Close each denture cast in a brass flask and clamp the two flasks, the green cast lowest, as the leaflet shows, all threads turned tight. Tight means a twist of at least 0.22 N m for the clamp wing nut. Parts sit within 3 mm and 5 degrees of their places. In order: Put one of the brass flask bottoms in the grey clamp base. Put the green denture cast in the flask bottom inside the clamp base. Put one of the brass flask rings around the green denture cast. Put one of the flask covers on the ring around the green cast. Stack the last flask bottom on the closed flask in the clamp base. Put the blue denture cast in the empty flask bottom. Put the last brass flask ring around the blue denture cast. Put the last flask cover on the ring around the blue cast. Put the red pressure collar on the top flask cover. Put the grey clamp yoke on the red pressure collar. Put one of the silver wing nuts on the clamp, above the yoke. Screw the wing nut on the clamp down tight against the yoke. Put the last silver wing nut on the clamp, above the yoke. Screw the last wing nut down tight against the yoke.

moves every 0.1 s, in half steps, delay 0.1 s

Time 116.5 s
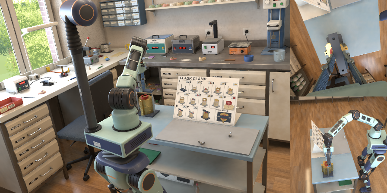C521 R472675741500600500450500413032e479583656

R508504514
R504502507
R501506502
R500510500
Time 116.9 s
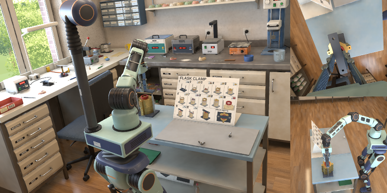C521 R473677744500600500450500413032e479587658

R499510498
R499508498
R500508500
hold
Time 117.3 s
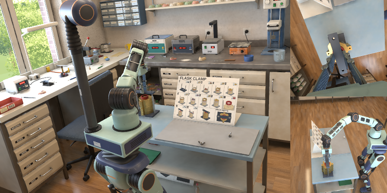C521 R473680744500600500450500413032e479588659

hold
hold
hold
R499502498503500498500
R498508497507500496500
